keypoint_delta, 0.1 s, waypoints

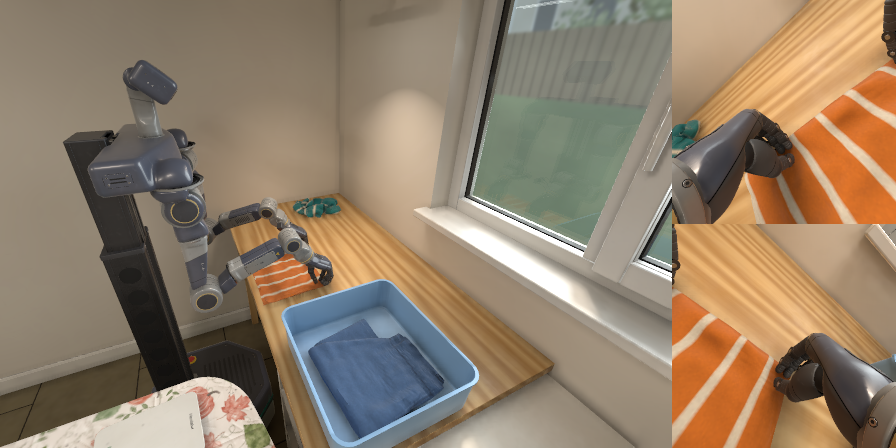R -66 720 930, -5 100 1, 88 4 48, 6, tips 15 37 124, 21 57 126, 4 57 125, -13 58 122, -28 60 109. L -162 722 1130, -3 100 -5, -94 -4 -35, 6, tips 15 -36 125, 21 -57 126, 4 -57 126, -12 -58 122, -28 -60 109. Base. Camera 1542, 0 46 89, 100 0 0

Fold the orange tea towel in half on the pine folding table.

R500514500504500502496500498t500500500i500500500m500499500r500500500l500500500 L500514500504500502496500498t500500500i500500500m500500500r500499500l500500500 B500500500
